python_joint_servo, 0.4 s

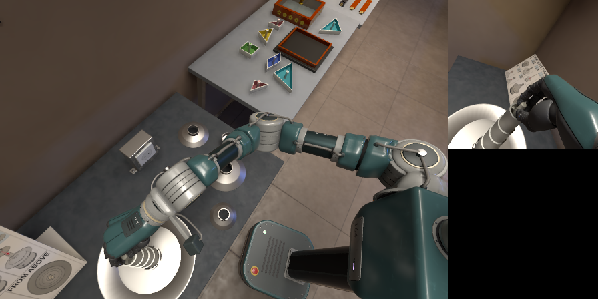R joints 69 10 -61 89 55 -59 22, 578 208 355, 9 32 -94, 63 72 30, 0, tips 16 43 123, 22 64 127, 4 50 122, -10 40 66, -21 39 60. Torso joints 718. Base. Camera 418 161 898, 9 -46 -88, -93 -35 8
arm.servo_j([1.206, 0.175, -1.060, 1.557, 0.963, -1.036, 0.388])
arm.gripper.move(0.000)
arm.move_thumb(0.016, 0.043, 0.123)
arm.move_index(0.022, 0.064, 0.127)
arm.move_middle(0.004, 0.050, 0.122)
arm.move_ring(-0.010, 0.040, 0.066)
arm.move_little(-0.021, 0.039, 0.060)
torso.move(0.718)
base.move(0.000, 0.000, 0.000)

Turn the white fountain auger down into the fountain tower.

arm.servo_j([1.213, 0.174, -1.043, 1.488, 1.130, -1.006, 0.177])
arm.move_thumb(0.017, 0.050, 0.120)
arm.move_index(0.022, 0.060, 0.125)
arm.move_little(-0.021, 0.039, 0.059)
